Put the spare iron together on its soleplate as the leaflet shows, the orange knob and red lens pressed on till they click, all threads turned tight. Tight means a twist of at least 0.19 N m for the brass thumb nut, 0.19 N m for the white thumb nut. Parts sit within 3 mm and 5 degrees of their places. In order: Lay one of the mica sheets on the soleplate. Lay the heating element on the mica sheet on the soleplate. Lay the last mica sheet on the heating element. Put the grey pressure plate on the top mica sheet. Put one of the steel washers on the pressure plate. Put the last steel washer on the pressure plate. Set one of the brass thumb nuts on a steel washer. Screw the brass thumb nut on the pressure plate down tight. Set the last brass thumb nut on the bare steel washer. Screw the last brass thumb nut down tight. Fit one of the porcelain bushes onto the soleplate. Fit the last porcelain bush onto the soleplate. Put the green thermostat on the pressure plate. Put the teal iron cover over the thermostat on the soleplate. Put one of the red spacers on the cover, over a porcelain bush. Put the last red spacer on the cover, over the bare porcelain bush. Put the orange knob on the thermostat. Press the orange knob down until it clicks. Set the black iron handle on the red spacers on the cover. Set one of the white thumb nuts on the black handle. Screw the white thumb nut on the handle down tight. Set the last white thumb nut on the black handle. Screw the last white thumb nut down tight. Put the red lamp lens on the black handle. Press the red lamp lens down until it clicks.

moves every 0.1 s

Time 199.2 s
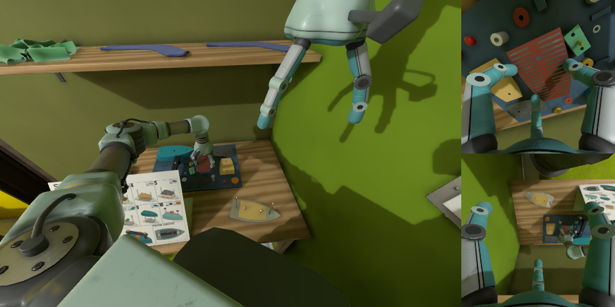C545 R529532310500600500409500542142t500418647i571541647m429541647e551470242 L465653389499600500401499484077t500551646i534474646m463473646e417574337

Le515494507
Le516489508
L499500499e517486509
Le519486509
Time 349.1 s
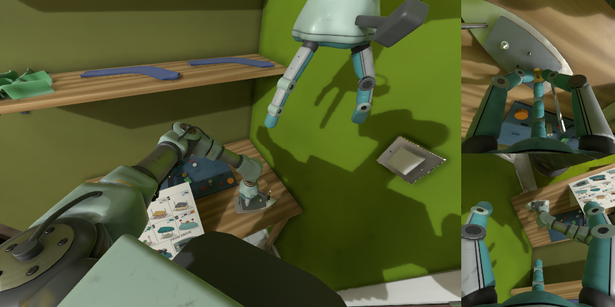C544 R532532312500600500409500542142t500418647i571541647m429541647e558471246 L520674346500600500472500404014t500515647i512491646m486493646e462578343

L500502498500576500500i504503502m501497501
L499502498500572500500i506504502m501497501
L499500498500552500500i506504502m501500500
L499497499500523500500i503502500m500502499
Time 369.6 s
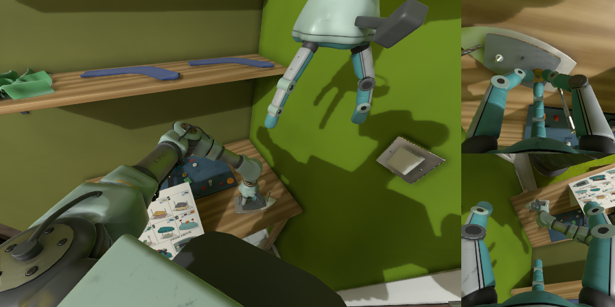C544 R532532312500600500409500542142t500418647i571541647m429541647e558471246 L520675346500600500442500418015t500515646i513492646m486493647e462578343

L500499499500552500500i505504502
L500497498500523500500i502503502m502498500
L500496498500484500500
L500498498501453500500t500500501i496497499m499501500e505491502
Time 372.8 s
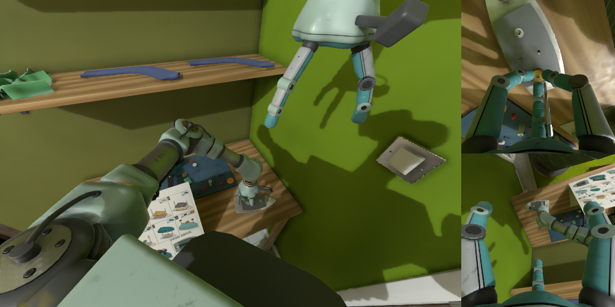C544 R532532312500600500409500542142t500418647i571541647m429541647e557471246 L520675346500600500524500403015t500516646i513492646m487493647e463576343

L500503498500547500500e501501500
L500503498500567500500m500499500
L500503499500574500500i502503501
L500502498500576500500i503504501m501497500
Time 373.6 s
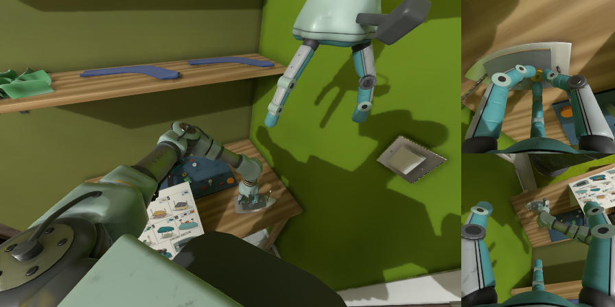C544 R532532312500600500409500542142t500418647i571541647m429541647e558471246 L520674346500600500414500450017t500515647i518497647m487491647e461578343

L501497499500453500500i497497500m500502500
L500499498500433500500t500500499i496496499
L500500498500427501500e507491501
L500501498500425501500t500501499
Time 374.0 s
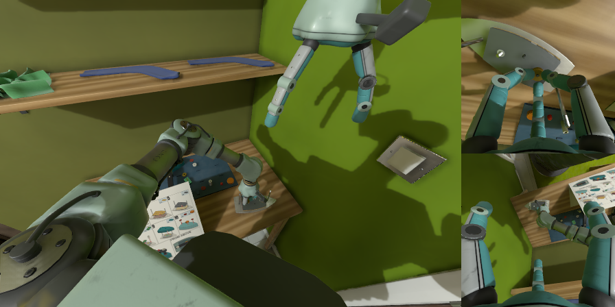C544 R532532312500600500409500542142t500418647i571541647m429541647e557471245 L520674346500600500471500404014t500515647i514493647m487493647e462576343

L501501499500429500500i499499500
L500504499501450500500
L500506499501478500500
L500505499500517500500
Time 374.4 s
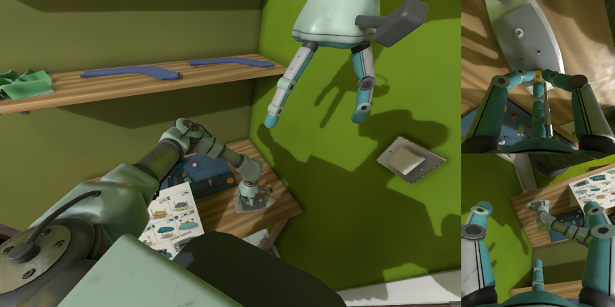C544 R532532312500600500409500542142t500418647i571541647m429541647e557471246 L520675346500600500524500403015t500516647i513492647m487493647e463575343

L500503499500547500500
L500503498500567500500i501501500m500499500
L500503498500574500500i502502500m500498500
L499502498500576500500i503503500m500497500
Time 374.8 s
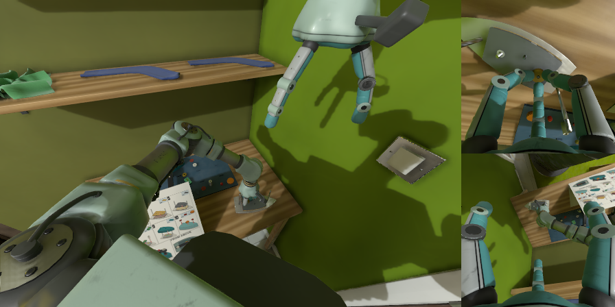C544 R532532312500600500409500542142t500418647i571541647m429541647e558471246 L521675346500600500452500412015t500515646i513491646m486493646e462577343

L499502499500572500500i504504501m501496501e499502500
L499499499500552500500t500500501i504504501
L500497499500524501500
L500496499500485500500i497497499m500503499
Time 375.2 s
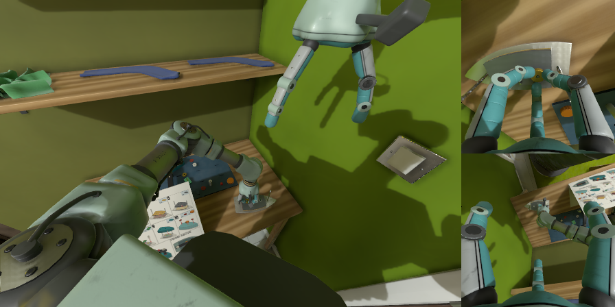C544 R532532312500600500409500542142t500418647i571541647m429541647e558471246 L520674346500600500414500450017t500516647i517495647m487489647e462577343

L500497499500453500500t500500499i496497499
L500499498500433500500t500500499
L500500498500427500500
L501501498500425500500
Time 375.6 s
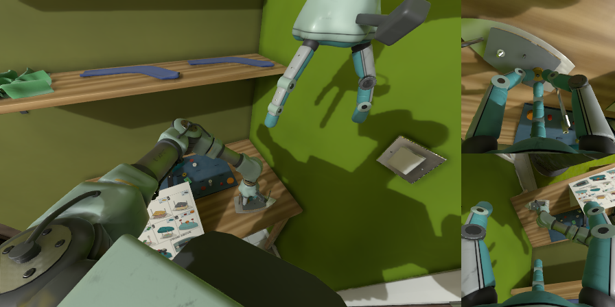C544 R532532312500600500409500542142t500418647i571541647m429541647e558471245 L520674346500600500471500404015t500515646i513492646m487493646e462576343

L500501499500429500500
L501503499500450500500
L500505499500478500500
L500506498500517500500
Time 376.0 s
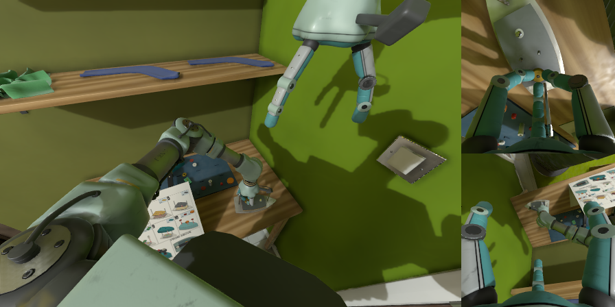C544 R532532312500600500409500542142t500418647i571541647m429541647e557471245 L520675346500600500524500403015t500515646i513492646m487493646e463575343

L500504498500547500500
L500502498500567500500i501501501m500499501
L500502499500574500500i502502501m501498501e499504499
L499502499500576500500i503503501m502497501
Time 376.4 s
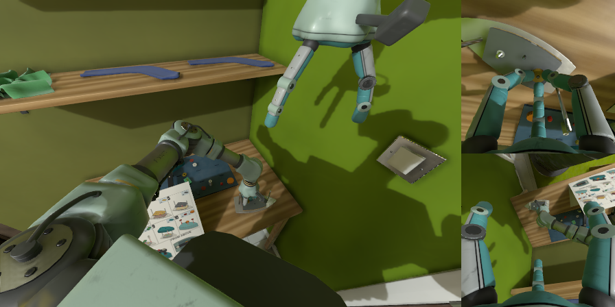C544 R532532312500600500409500542142t500418647i571541647m429541647e558471246 L520675346500600500452500413015t500515646i513492647m486493647e462577343

L500502499500572500500i504503501m502496501
L500500498500552500500i504504501m502496500
L500497499501524500500i503502501m501498500
L499496499501485500500i501500500m501500499
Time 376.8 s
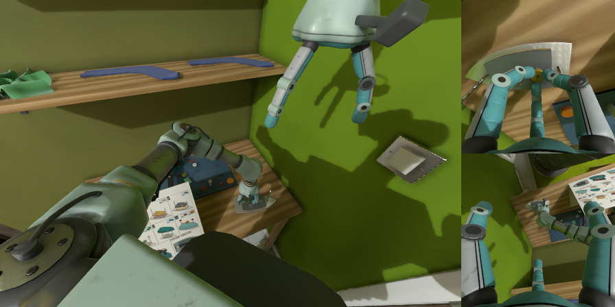C544 R532532312500600500409500542142t500418647i571541647m429541647e558471246 L520674346500600500414500450017t500515646i517495648m488489647e461578343

L500497499500454500500i498498500m500503499
L500499498500435500500i497498499m499503499
L500500498500429501500m499502500e506492501
L500501499500427501500i498499499
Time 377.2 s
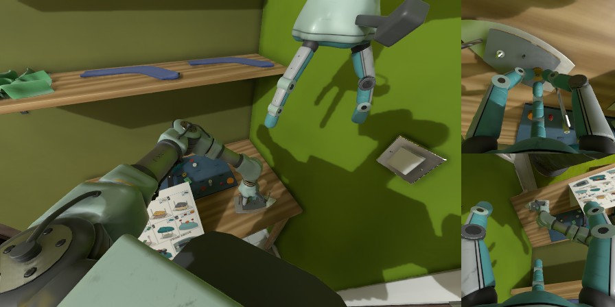C544 R532532312500600500409500542142t500418647i571541647m429541647e558471246 L520674346500600500469500405015t500515646i514493647m487492646e462576343

L501501499500431500500
L501504499500451500500
L500505498500479500500
L500505498500516500500
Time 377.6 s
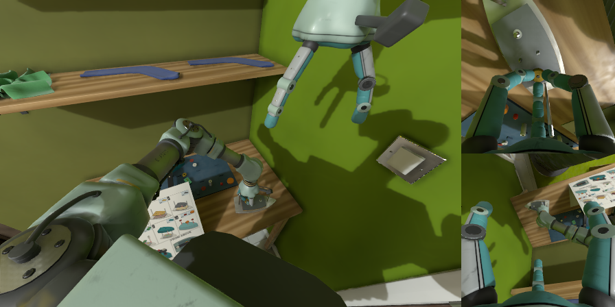C544 R532532312500600500409500542142t500418647i571541647m429541647e557471246 L520675346500600500520500402015t500515646i513492646m487492647e463576343

L500503499500546500500e500503499
L500502499500565500500i501500501
L500502499500573500500i502502501m500498500
L500502498500574500500i504503501
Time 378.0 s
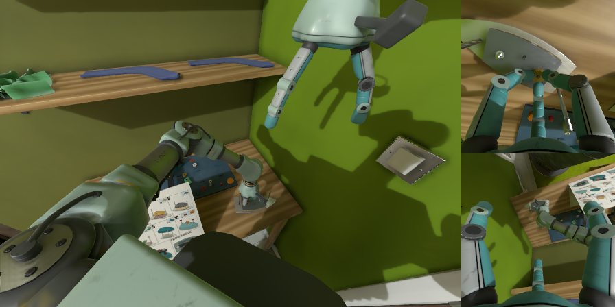C544 R532532312500600500409500542142t500418647i571541647m429541647e558471246 L520675346500600500450500414015t500515646i513492647m487493647e463577343

L499502499500570500500i504503501m500497500
L499502498500550500500i503504501
L499502499t500500501
Li496498499m500502500
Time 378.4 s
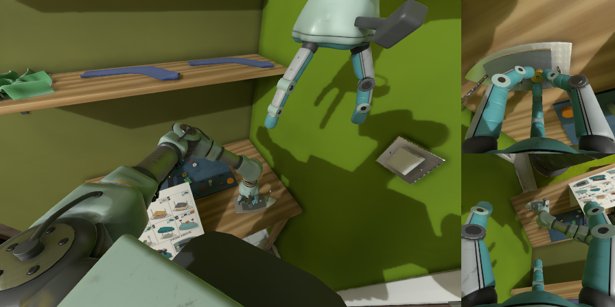C544 R532532312500600500409500542142t500418647i571541647m429541647e558471246 L520675346500600500412500452017t500515647i517494648m486490647e461579343

Li493496497m501504500
Li491495496m501505500
Li495499498
L500502499500497500500i501501501m500501500
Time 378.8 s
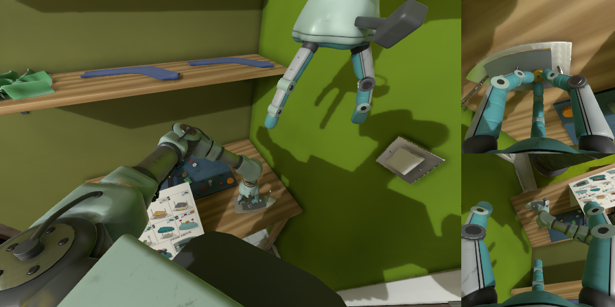C544 R532532312500600500409500542142t500418647i571541647m429541647e558471246 L520675346500600500412500453015t500516647i511490645m486493647e461579343

L500503499500491500500t500501500i505501502m499498499
L499504499500471500500t500502500i506500502m498497500e505497501
L499506498500450500500t500504500i507499502m496497500
L500507498500434500500t500505500i509499502m495497500
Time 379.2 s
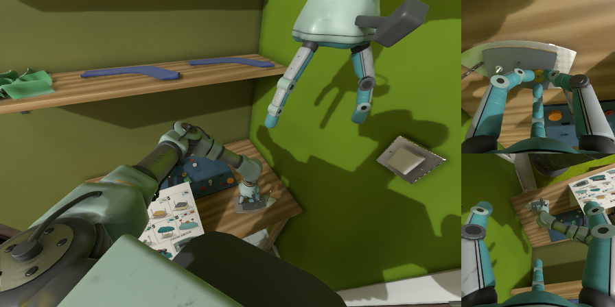C544 R532532312500600500409500542142t500418647i571541647m429541647e558471246 L521675346501600500435500424019t500519647i513492645m484490647e462578343

L500508498500428501500t500507500i511496502m496498500
L500508499500427501500t500505499i511495502
L500505499500431500500t500502499i504497500
L500502499500452500500i499499500
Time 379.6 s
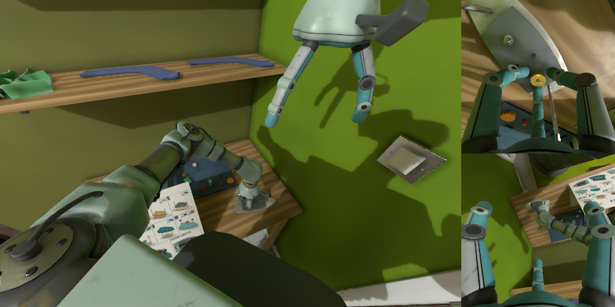C544 R532532312500600500409500542142t500418647i571541647m429541647e557471245 L520677346500600500514500401032t500524646i523488647m481488647e464578342

L500500499500475500500t500499500
Li498500500
hold
hold
Lt500496500i496503500m504503500
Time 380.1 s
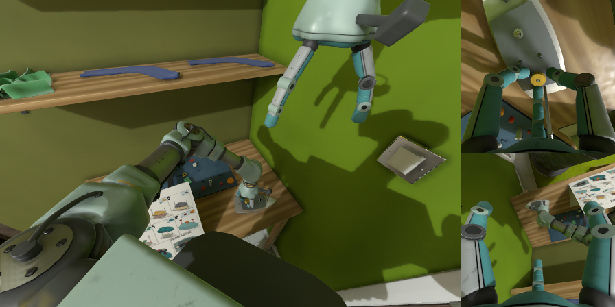C544 R532532312500600500409500542142t500418647i571541647m429541647e557471246 L520677346500600500526500404030t500523646i521488647m481488647e464578343

Lt500495500i495503500m505503500
Lt500495500i495503500m505503500
Lt500499500i498501499m502501499
Lt500494497i492505495m509506495
Lt500489494i485508491m515509491
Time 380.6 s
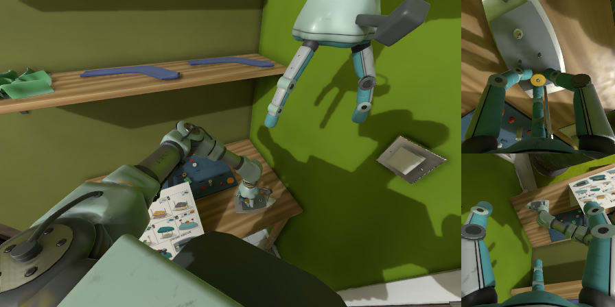C544 R532532312500600500409500542142t500418647i571541647m429541647e558471246 L520677346500600500526500404022t500519647i516491647m484490647e464578343

L500501499t500488494i484509491m516510491
L500503498501502500500i485508492
L500505499501505500500
L500505498500514500500
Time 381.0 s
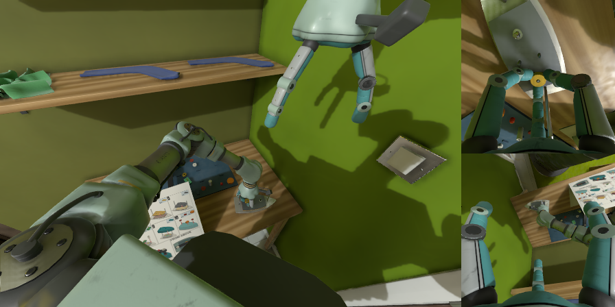C544 R532532312500600500409500542142t500418647i571541647m429541647e558471246 L520678346500600500524500403019t500518646i515491646m485491646e464578342

L500504499500523500500t500488494i484509491m517510490
L500504499500531500500t500486493i482511489m519511488
L500504499500533500500t500484492i481513488m522511487e502500500
L500504498500525500500e502500500
